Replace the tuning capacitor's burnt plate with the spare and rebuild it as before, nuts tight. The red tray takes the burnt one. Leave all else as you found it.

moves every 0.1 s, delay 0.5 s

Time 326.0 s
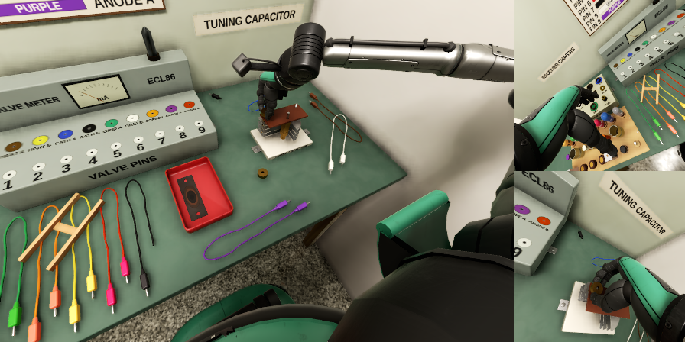C555 R515590360499600499487501599018t515531624i524564625m506564625r490542556l478542551e600528310 L389547243499600500546500411096t515512623i521394624m504394625r487393622l472396602e418517141 E472547

R499500500499554499500t501504499i500498499m500498499e458482508
R500499500500544499500t500499500i500501500m500501500r500499500e467481504
R500499500500516499500t500499500i500501500m500501500r500499500e485484500
R500499500500486500500t500498500i500502500m500502500
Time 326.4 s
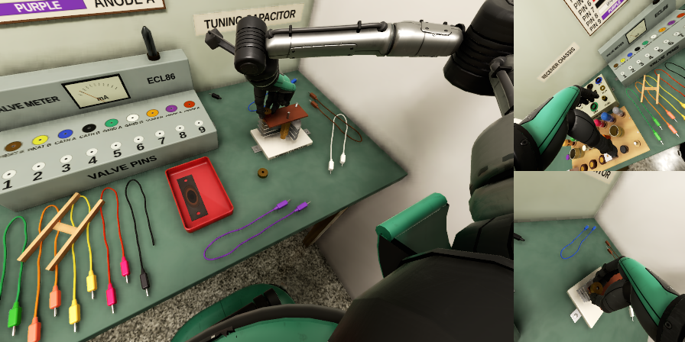C555 R515589360498600500568501573018t515531624i524564625m506564625r490542556l478542551e580526321 L389547243499600500546500411096t515512623i521394624m504394625r487393622l472396602e418517141 E472547

R500499500500460500500t500498500i500502500m500502500
R501499500500447500500t500497500i500503500m500503500
R501499500500440500500
R501500499500438500500t500498500m500501500r500499502l500499501
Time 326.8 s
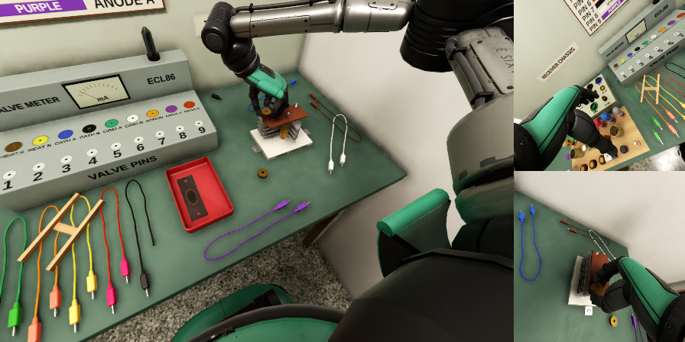C555 R515590360500600500600500507020t515530624i524565625m506565625r490543556l478542551e564521325 L389547243499600500546500411096t515512623i521394624m504394625r487393622l472396602e418517141 E472547

R500500499500437500500r500499506l501498505e555504479
R500500499501437500500t500499500r500500505l500499504
R501499499501437501500r500499503l501498504
R502500499500437501500t500499500r500500502l500499504
